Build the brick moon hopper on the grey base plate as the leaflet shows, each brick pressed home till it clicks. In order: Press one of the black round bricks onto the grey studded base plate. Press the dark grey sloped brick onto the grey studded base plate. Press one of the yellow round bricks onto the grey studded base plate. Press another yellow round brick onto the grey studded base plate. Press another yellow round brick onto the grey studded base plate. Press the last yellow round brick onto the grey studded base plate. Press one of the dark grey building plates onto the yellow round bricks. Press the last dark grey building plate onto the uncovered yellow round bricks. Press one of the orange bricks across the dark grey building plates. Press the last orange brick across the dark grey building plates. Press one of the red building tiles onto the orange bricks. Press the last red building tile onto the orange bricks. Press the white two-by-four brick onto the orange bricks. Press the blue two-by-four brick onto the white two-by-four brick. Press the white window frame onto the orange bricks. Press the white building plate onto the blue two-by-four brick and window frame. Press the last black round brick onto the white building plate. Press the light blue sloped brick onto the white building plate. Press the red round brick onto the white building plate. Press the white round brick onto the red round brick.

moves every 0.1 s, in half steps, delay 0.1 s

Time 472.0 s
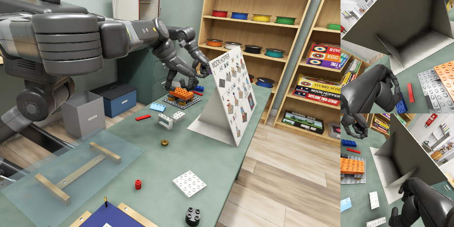C529 R515570413501600499598499518024t517519606i516574608m506543574r490540566l478539559e458520333 L545583494500600500409500540000t517460606i519448608m506457574r490460566l479461559e459536551

L496550499t501498499m500500497r500500497
L496532497m500500497r500499498l500499498
L496514497
Lr499499499l500499499
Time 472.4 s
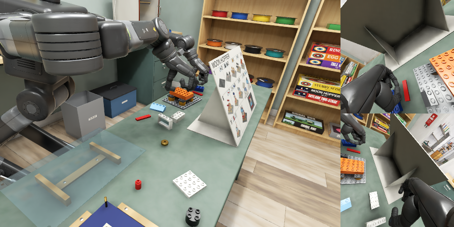C529 R515570413501600499598500517024t517519606i516574608m506543574r490540566l478539559e457520333 L544593494500600500410500543000t517460606i519449607m507457570r490460562l479461556e459540551

L496500497
hold
Lr500500499
Lt500498499
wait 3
L498514498
L498528498
